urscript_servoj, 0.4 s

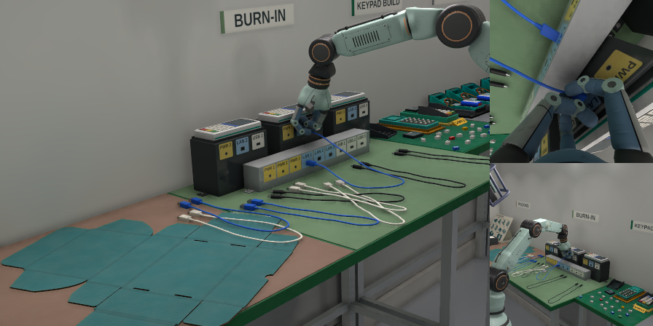R joints -17 32 61 -9 59 20, 645 170 899, 28 0 -96, 96 0 28, 17, tips 0 27 99, 9 -7 126, -8 -7 126. Torso joints 110. Base. Camera -528 1545 1338, 69 -67 -27, -70 -71 -6
servoj([-0.2966, 0.5667, 1.0695, -0.1635, 1.0300, 0.3465])
rq_move(225)
set_thumb([0.000, 0.027, 0.099])
set_index([0.009, -0.007, 0.126])
set_middle([-0.008, -0.007, 0.126])
set_torso([0.110])
set_base([0.000, 0.000, 0.0000])

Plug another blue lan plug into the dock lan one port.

servoj([-0.3019, 0.5354, 1.1242, -0.1672, 1.0079, 0.3576])
rq_move(254)
set_thumb([0.000, 0.027, 0.098])
set_index([0.004, -0.001, 0.125])
set_middle([-0.002, -0.002, 0.125])
set_base([0.000, 0.000, -0.0001])
